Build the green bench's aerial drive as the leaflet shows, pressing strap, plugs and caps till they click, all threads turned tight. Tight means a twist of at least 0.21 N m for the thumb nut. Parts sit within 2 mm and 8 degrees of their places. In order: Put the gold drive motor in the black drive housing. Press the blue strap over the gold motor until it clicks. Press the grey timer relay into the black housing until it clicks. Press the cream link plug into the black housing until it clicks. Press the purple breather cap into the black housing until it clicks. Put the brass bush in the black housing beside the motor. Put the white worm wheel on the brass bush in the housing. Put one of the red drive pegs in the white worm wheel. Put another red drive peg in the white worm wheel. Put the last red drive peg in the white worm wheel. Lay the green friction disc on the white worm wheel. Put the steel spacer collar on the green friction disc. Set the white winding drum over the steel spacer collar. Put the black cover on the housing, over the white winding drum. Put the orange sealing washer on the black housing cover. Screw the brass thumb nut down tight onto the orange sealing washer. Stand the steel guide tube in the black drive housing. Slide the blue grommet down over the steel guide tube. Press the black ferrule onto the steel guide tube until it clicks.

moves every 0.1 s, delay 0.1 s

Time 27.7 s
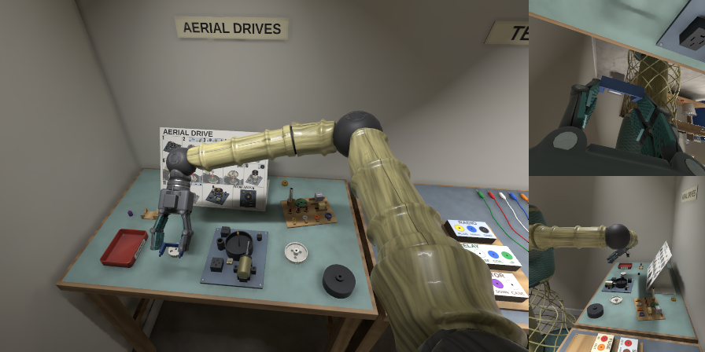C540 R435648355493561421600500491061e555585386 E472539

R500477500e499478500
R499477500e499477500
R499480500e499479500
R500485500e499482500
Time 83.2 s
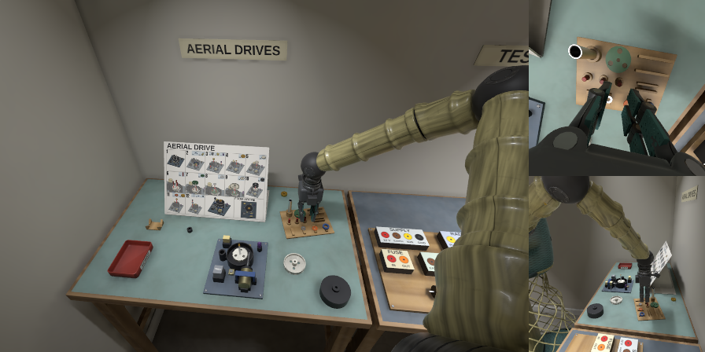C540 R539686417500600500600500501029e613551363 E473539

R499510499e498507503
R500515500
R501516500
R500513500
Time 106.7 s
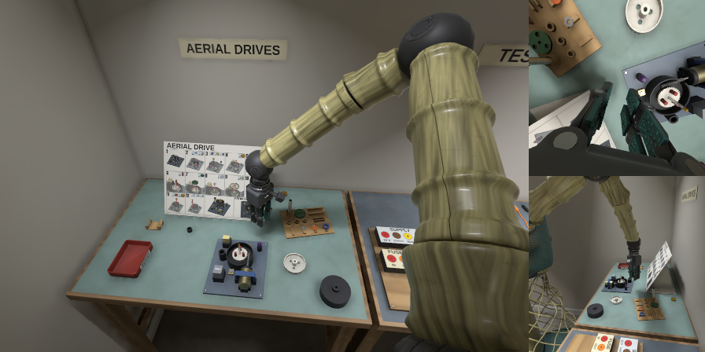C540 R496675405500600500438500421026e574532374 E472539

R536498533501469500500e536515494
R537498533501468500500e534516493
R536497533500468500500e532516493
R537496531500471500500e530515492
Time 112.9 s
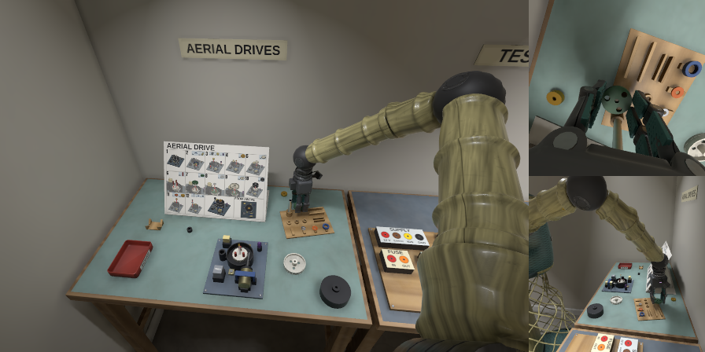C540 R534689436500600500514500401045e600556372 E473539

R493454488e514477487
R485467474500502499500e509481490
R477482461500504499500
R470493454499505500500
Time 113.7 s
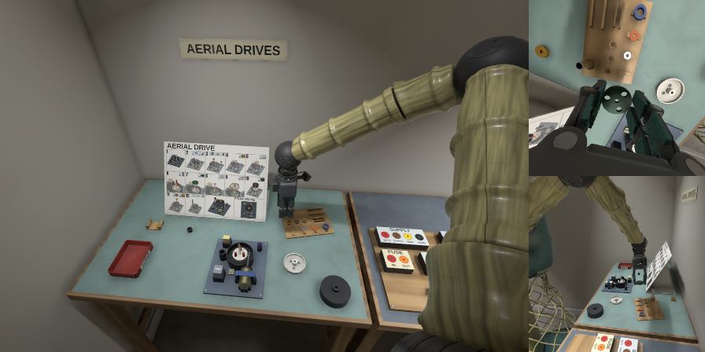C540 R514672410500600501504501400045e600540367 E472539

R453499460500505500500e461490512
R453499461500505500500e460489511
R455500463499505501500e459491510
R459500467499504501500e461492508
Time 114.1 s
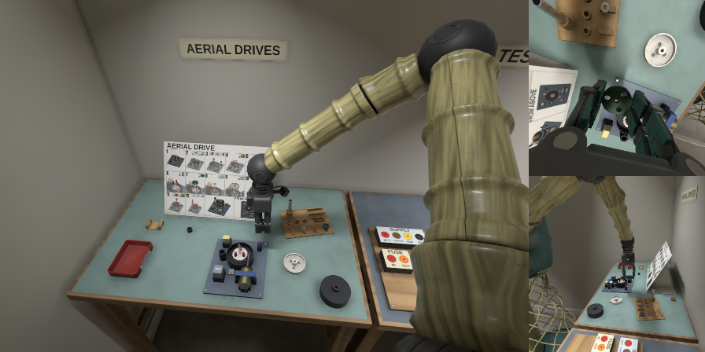C540 R494672393501600501496501400045e584534372 E472539

R465500471500504501500e466494506
R471500476500503500500e472496505
R478499481500502500500
R485500487
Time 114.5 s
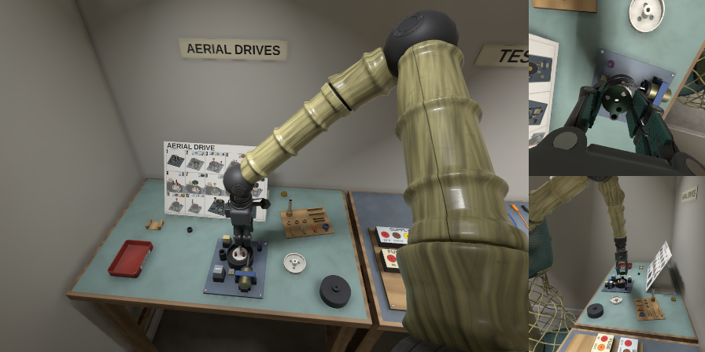C540 R480672381501600501491501400045e568531375 E472539

R491500492500501501500
R496500496
R499499499
hold
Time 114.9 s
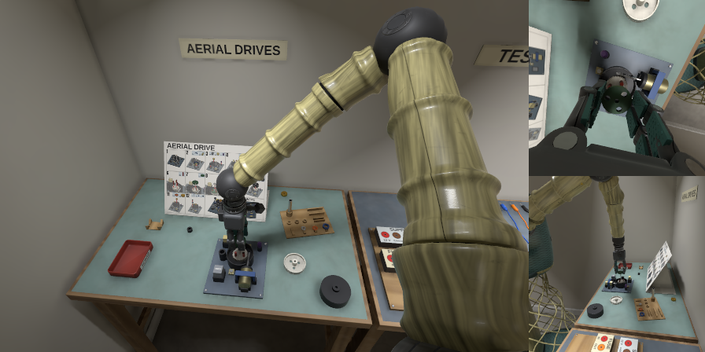C540 R477672378500600501490501401045e563530376 E472539

hold
R500504500
R500507500
R500509500
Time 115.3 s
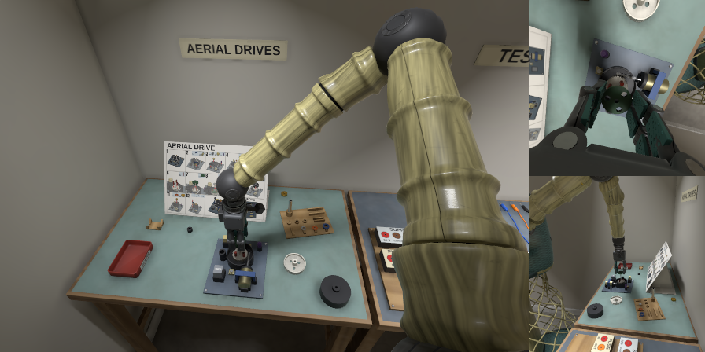C540 R477673378500600501490500401045e563531376 E472539

R500508500
R500506500
R499505500e500505502
hold
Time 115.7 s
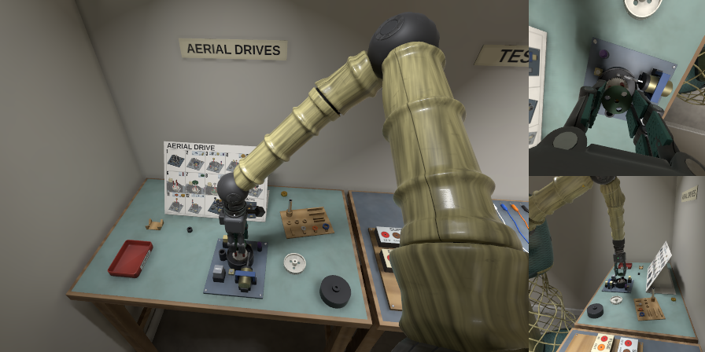C540 R477676378500600501490501401045e561532377 E472539

hold
hold
R500504499
R500509499
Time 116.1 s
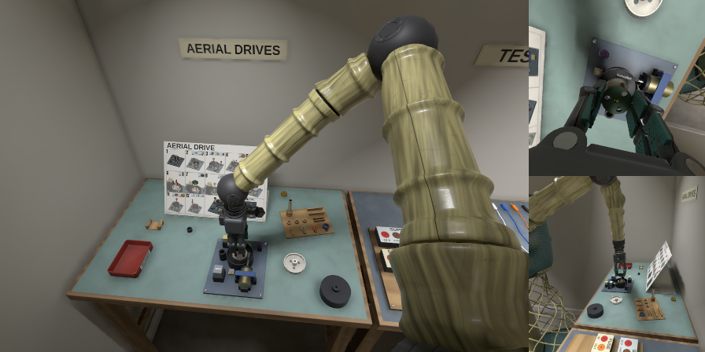C540 R477677378500600501490501401045e561533377 E472539

R499514500
R499516500
R500513500
R500510500e498508503
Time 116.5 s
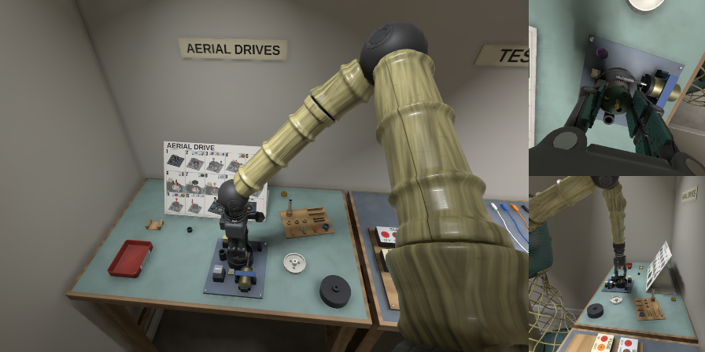C540 R477683378500600500490500401045e558536378 E472539

R500507500
R500505500
hold
R499501499
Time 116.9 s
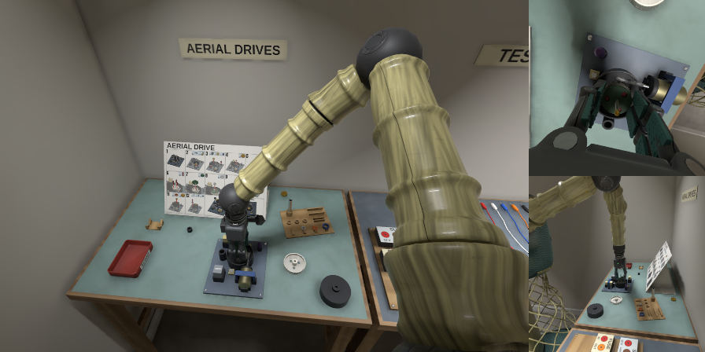C540 R477685378500600500490500401045e557539379 E472539

hold
hold
R500503500
R500507500
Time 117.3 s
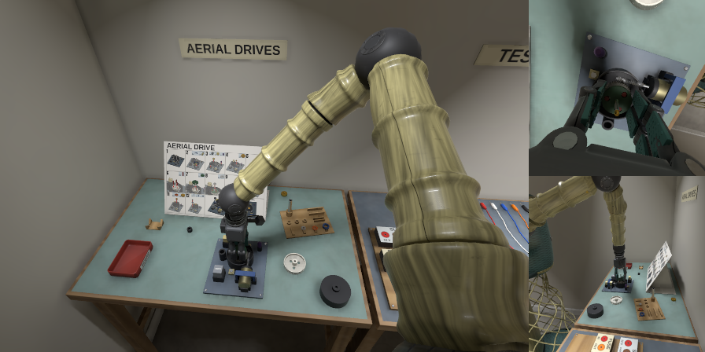C540 R477686378500600501490501401045e557539380 E472539

R500508500
R500506500500500500510
R500502500500500500505
hold
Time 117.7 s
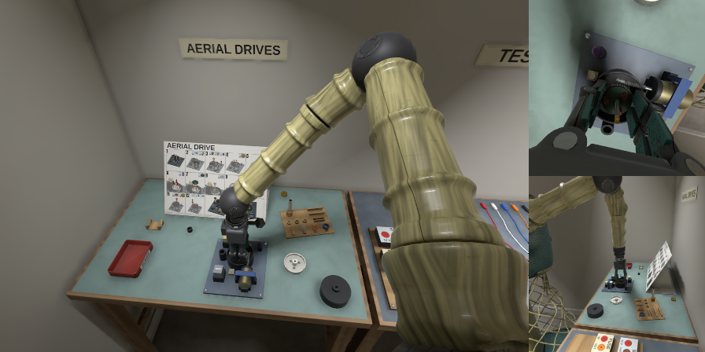C540 R477689378500600500490500401049e556540380 E473539

hold
R499500500
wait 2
R499494500
R499486500e507493497
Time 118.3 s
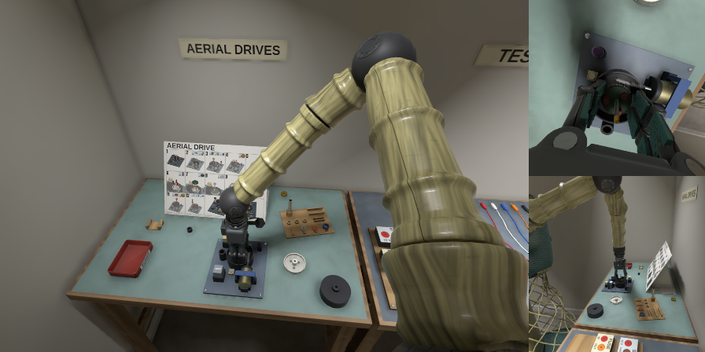C540 R477688378500600500490500401050e556540380 E472539

R500473500e514486494
R504464501500502500500e519481491
R511464505500507500500e525480489
R520472510499513500481
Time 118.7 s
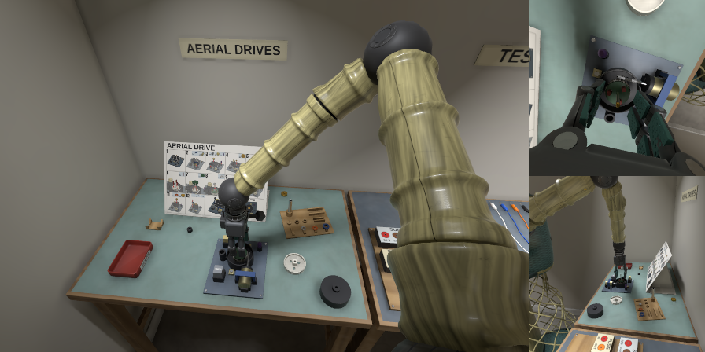C540 R477678379500600501489501401051e561535378 E472539

R532489516499521499500
R542505521500527499500e535501492
R546514523500529500500e535510494
R547516523500530500500e535509493
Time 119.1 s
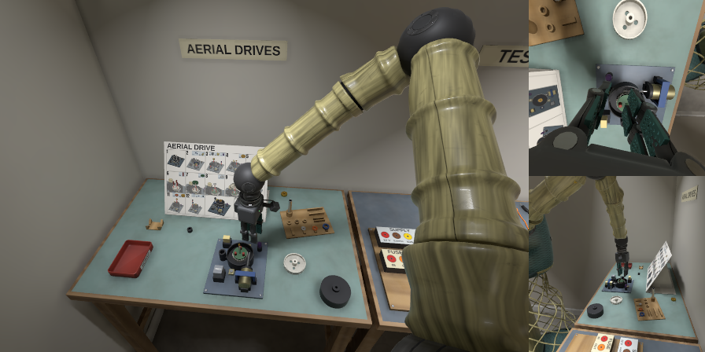C540 R490672385500600500461500408032e576531373 E472539

R546517523500530499500e532511494
R546518522500530499500e531512493
R546517522501530499500e528512493
R545516522501529499500e528510492
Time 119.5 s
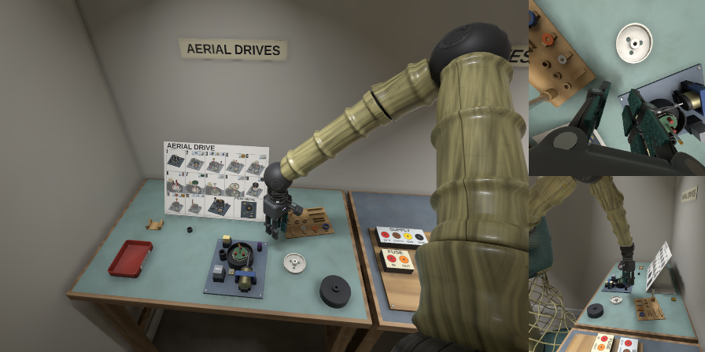C540 R511680395500600499425499434032e591536370 E472539

R542515521500527499500e524511493
R536514518500524500500e520510494
R529511514501519500500e515507495
R522508511501514499500e511504496
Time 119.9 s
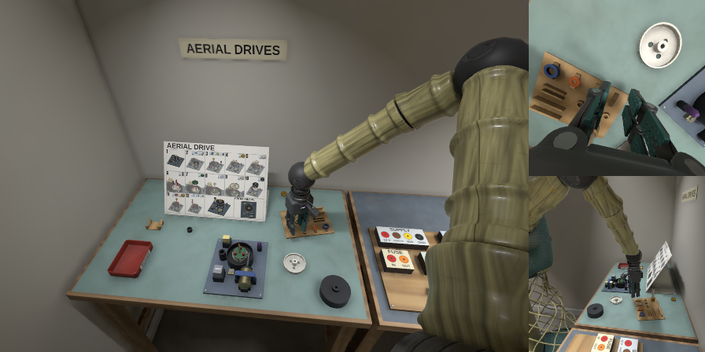C540 R529687404500600499405499470032e602541367 E472539

R515505507500510499500
R508503504500506499500
R503501502
hold
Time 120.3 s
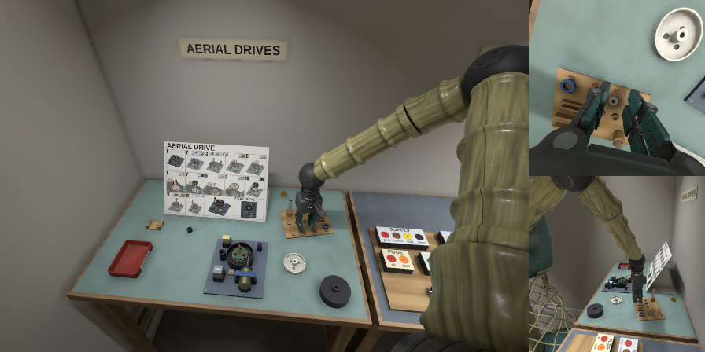C540 R536690408500600500401500486032e605543366 E472539

hold
R499503500
R500508500
R500513500
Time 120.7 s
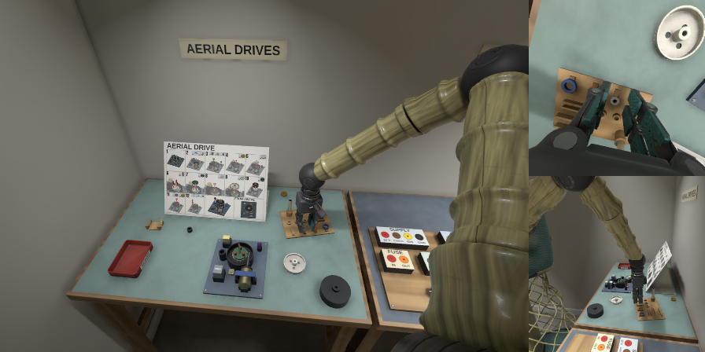C540 R536690408500600500401500486032e604543366 E472539

R499514500
R499511499
R499507499e500506502
hold
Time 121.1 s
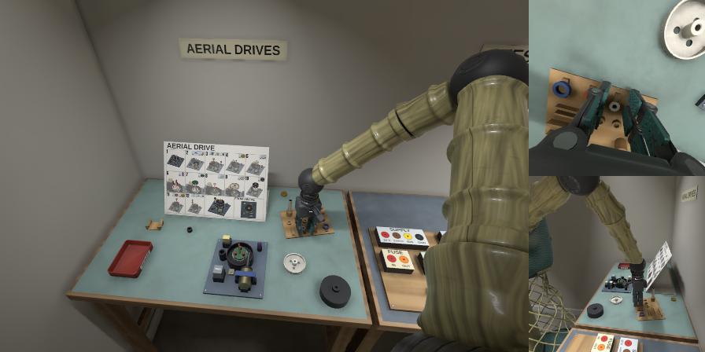C540 R536696408501600500401500486032e601545368 E472539

R500501499
hold
R500500500500500500479
hold
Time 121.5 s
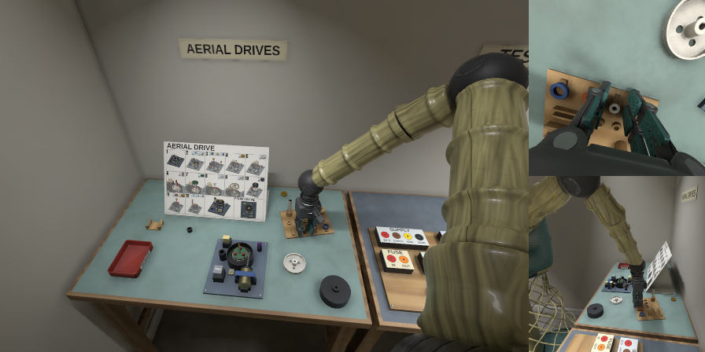C540 R536697408500600500401500486032e602547369 E472539

hold
hold
R499499499
hold
hold
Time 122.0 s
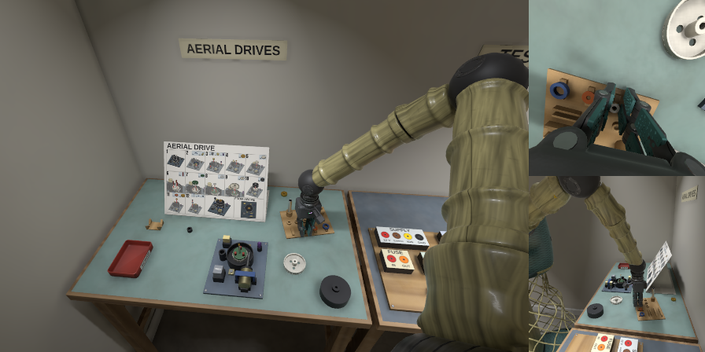C540 R536697408500600500401500486017e602547369 E472539

hold
R499494500
R497486499
R489478493
R478475487e495484497
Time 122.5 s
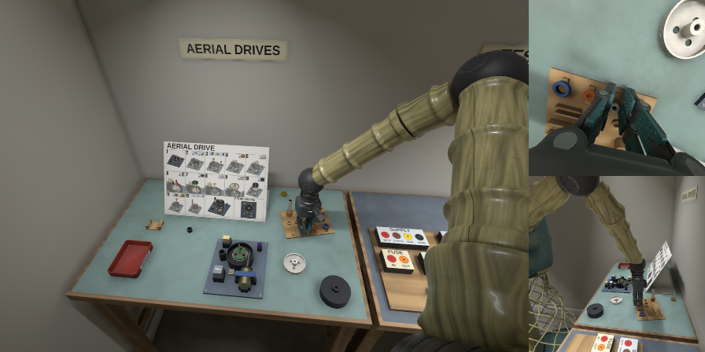C540 R536694408500600500401500486017e603545368 E472539

R465477480e484483502
R456480475e474481506
R452482473e467482508
R451482472e466483508
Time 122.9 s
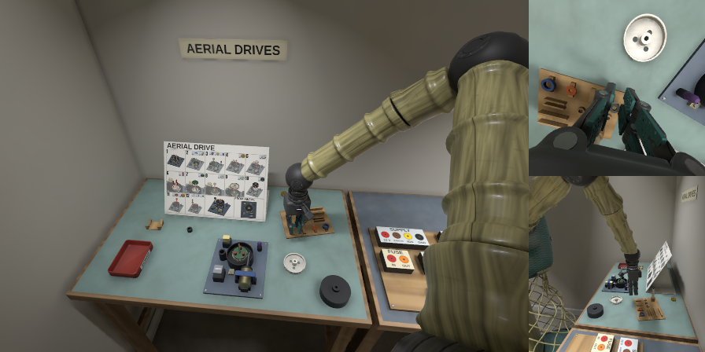C540 R522684400500600500401501486017e596537368 E472539

R451482472e465484507
R451482472e463485506
R452483472e463486505
R454483474e463487504
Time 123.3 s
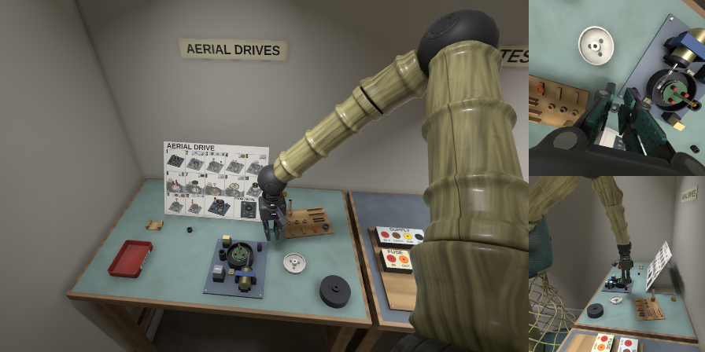C540 R502677388501600500401501486017e580530372 E472539

R458485476e466488502
R464488479e470491501
R471493483e476495502
R478498487e479497502
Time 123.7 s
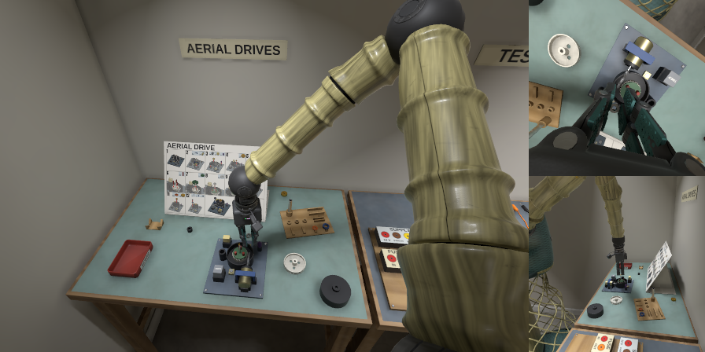C540 R484670378501600500401501486017e564524373 E472539

R488504493e487502503
R495506497e495504503
R499504499
hold
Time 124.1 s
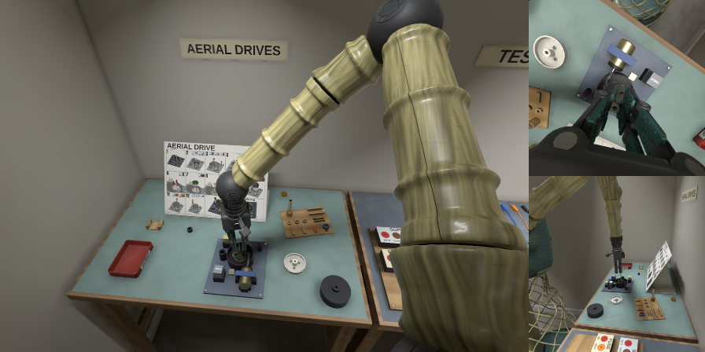C540 R477672375500600500401500486017e558525374 E473539

R500500500
hold
hold
R500503500
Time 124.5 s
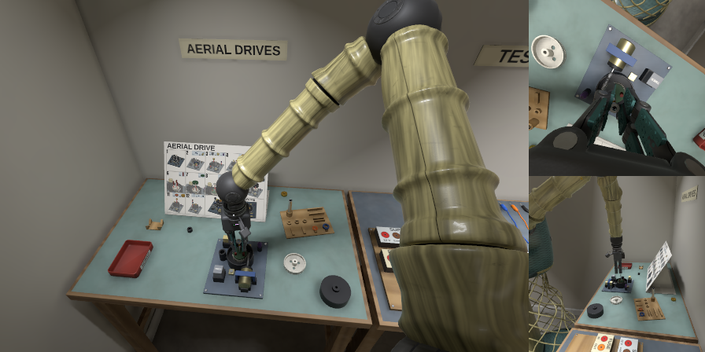C540 R477672375500600500401500486017e558525374 E472539

R500507500
R500508500
R500508500
R500507499
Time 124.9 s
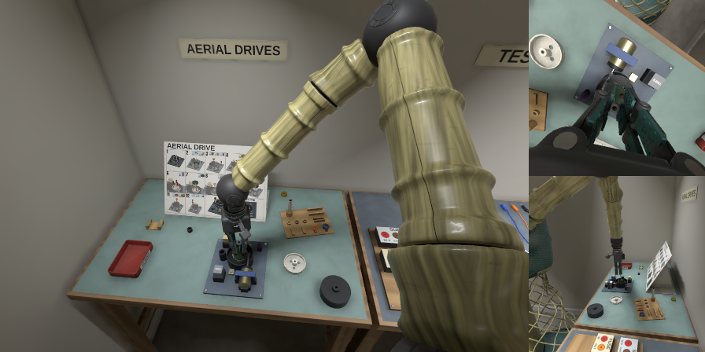C540 R477674375500600500401500486017e556526375 E472539

R500505499
hold
R500501500
hold
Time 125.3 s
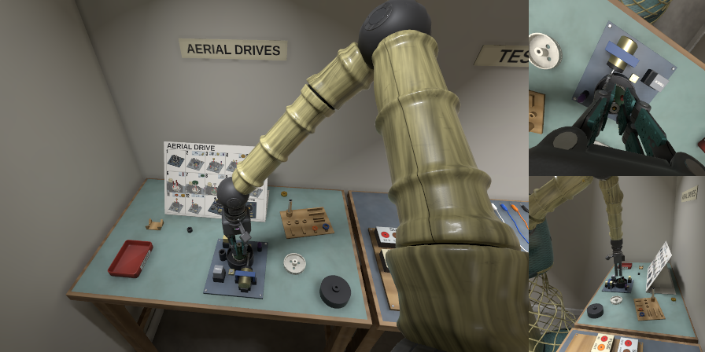C540 R477677375500600500401500486017e555527375 E472539

hold
R499504500
R499509500e497507503
R500513499e496510504
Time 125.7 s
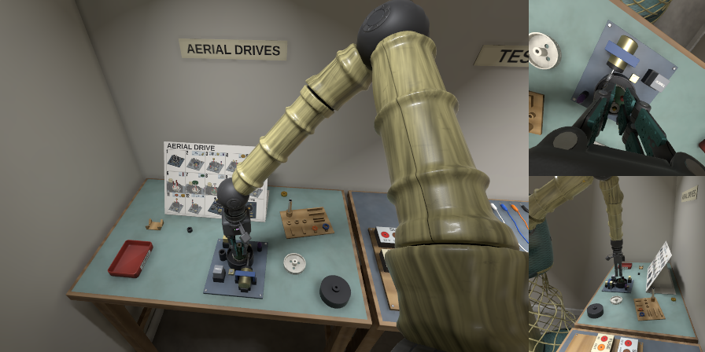C540 R477678375500600500401500486017e554528376 E472539

R500514499e494509504
R500512500e494508504
R500508500500500500510
R500503499500500500505
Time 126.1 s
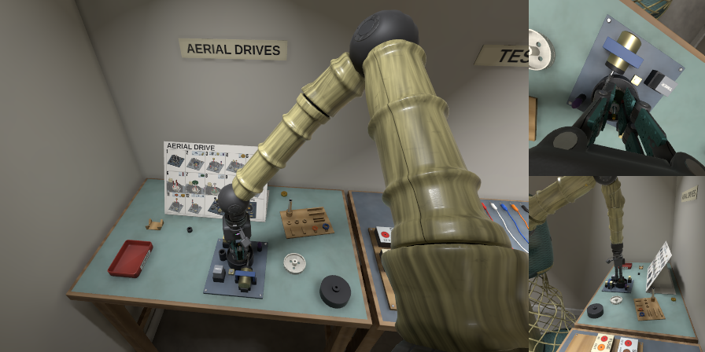C540 R477683375500600500401500486017e552532377 E472539

hold
hold
hold
hold
R500493500
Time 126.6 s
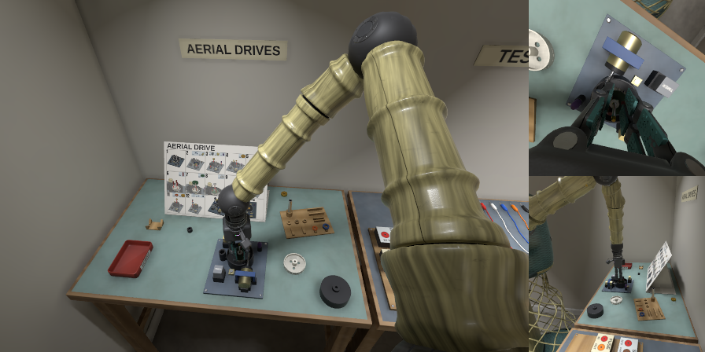C540 R477684375500600500401500486022e552532378 E472539

R500485499
R502474497e514484492
R507470493500499500540e521482490
R519480486500496500540e524484490
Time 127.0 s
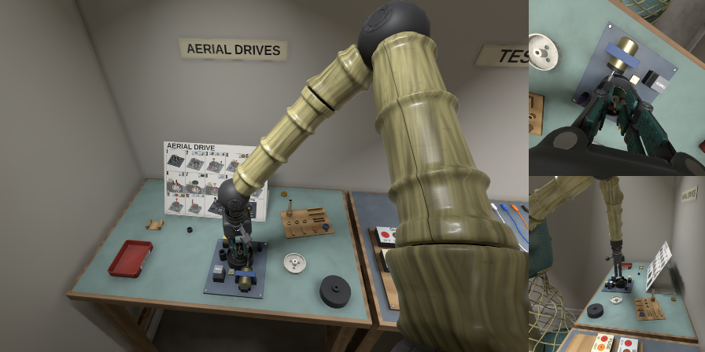C540 R478676374500600500401500486022e555528376 E472539

R531496480500493500540e525491493
R544509484500491500540e532500495
R552516492500491500527e539506495
R556519503500491500500e544510494
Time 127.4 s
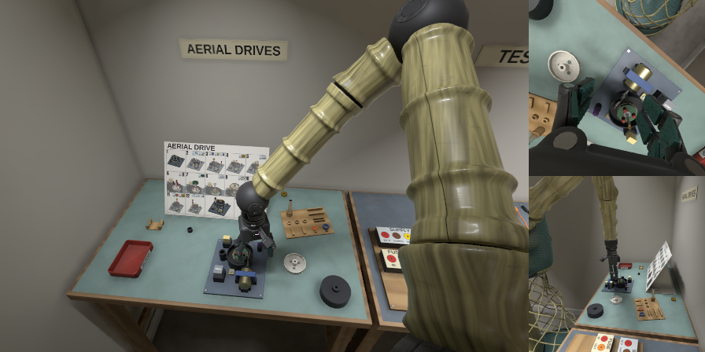C540 R494675368500600500403500475089e567524372 E473539

R556518511500491500500e545510492
R551517514500491499500e540509491
R543516513500492499500e532509492
R531517509500495499500e519510497
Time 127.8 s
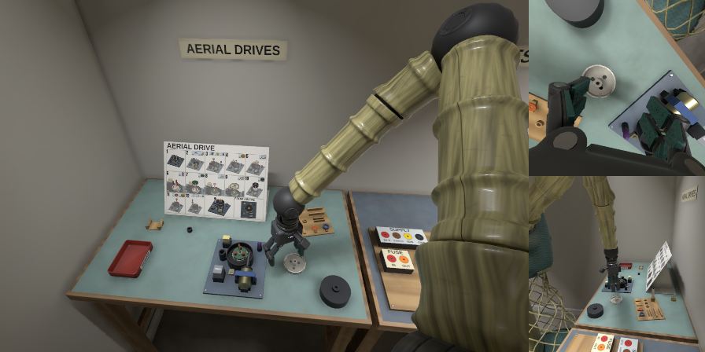C540 R516683372499600500407499462090e586528369 E472539

R520519505500497499500e507512503
R509517503e500511505
R502511501
R500505500
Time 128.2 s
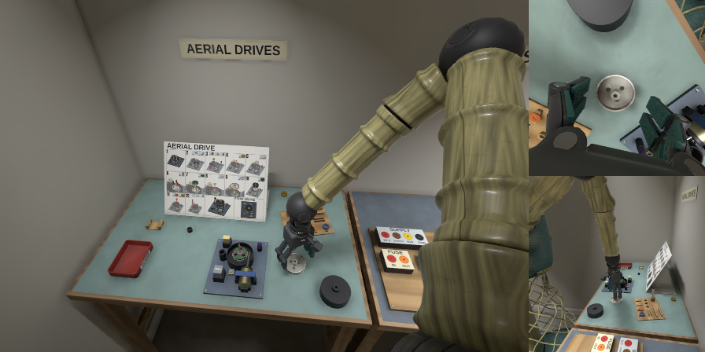C540 R524690374500600500409500459090e592533369 E472539

hold
hold
hold
R499505501
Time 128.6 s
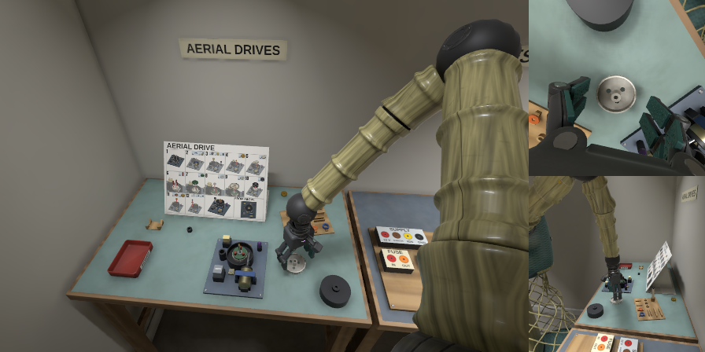C540 R524691374500600500409500459090e591534369 E472539

R499510501
R500515501
R500518501
R500515500
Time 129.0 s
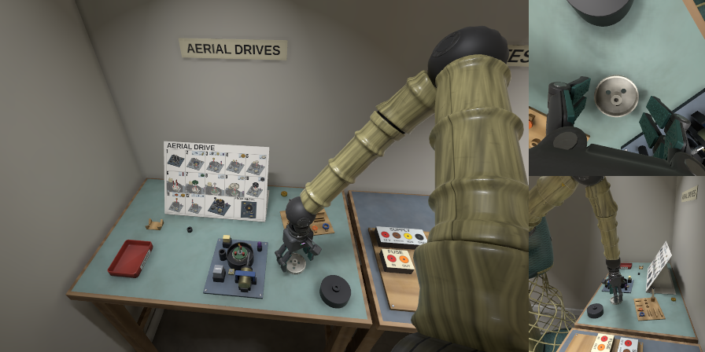C540 R524696375500600500409500459090e589537371 E473539

R500509500
R500503500
hold
hold
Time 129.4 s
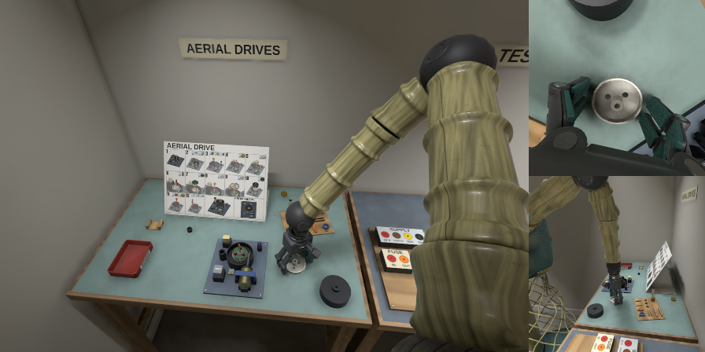C540 R524700375500600500409500459090e587540373 E472539

R499500500500500500473
hold
hold
R500500499
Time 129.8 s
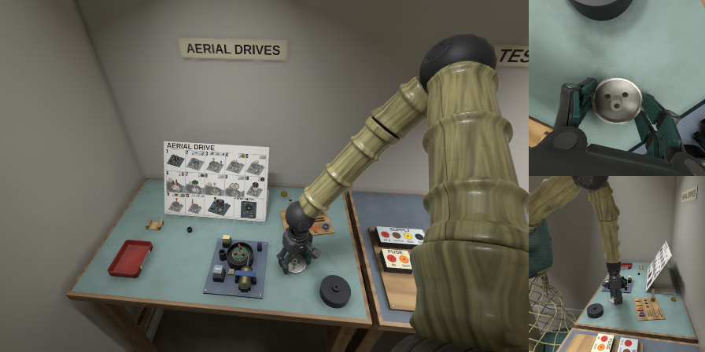C540 R524700375500600500409500459075e587540373 E472539

hold
hold
hold
R499493500
R499485500e507490494
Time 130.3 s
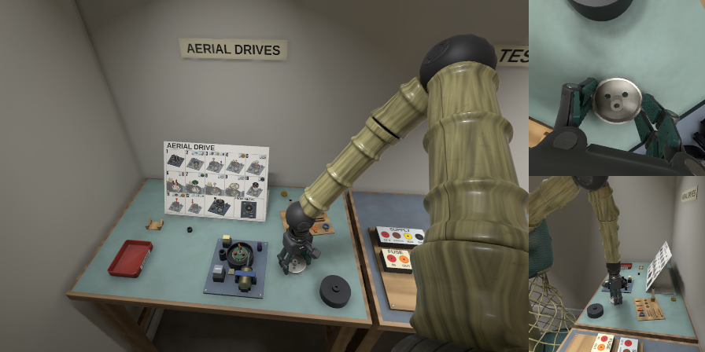C540 R524700375500600500409500459074e587540373 E472539

R495472500500503500500e509482490
R488462500500507500500e506475488
R473460501500514500500e493475492
R460464502500522499500e480480499
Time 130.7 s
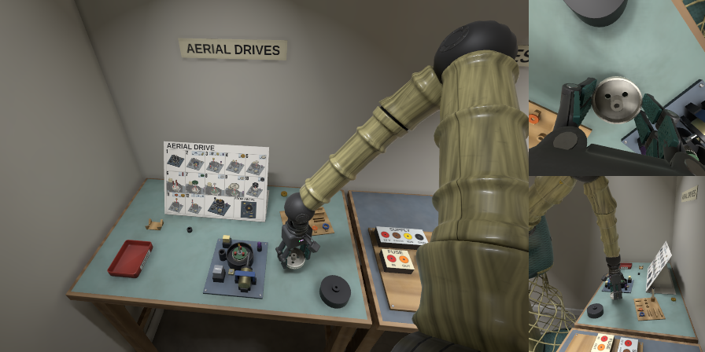C540 R521689375500600500407500463074e590533369 E472539

R451470504500527499500e469484504
R447476504500529500500e463487506
R448479503500530500500e461490506
R449479503500529501500e462489504
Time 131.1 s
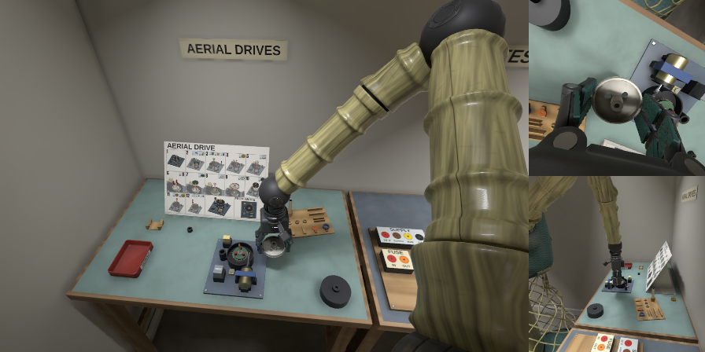C540 R502676376501600500400501500074e578525370 E473539

R454482503500526501500e465490503
R460486503500522501500e469492502
R470496502500517500500e473498503
R480506502500512500500
